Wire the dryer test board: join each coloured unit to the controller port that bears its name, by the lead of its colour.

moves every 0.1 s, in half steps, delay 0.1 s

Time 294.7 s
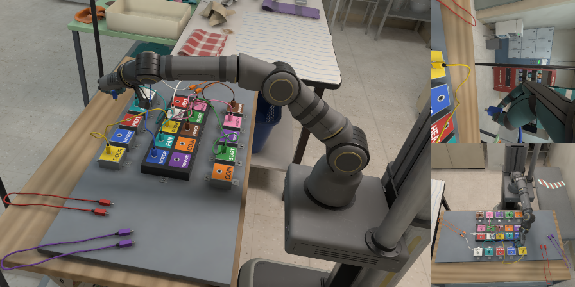C539 R440644474493574566400496494002t512528604i514547605m506538553e547606442

R502622502t503511496i502489495m500500499
R502592500t502511497i502489496
R502568500e488518500
R500538500i502489496e492512503
hold
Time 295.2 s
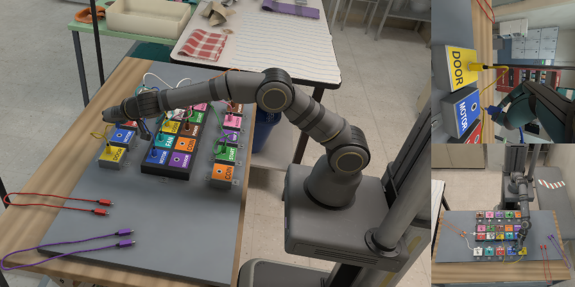C539 R440668474493574566400496493003t514527604i514548605m506538552e544610440

R500506502
hold
hold
hold
hold
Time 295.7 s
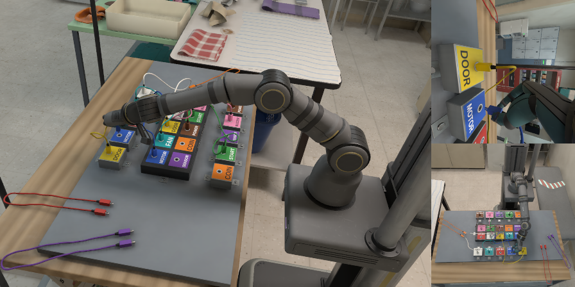C539 R440671474493575566400496493003t514527604i514548605m506538552e544611440

hold
R500502502499500496500
R501508504499500494500
R501510504499500494500
R500510502
R500510502
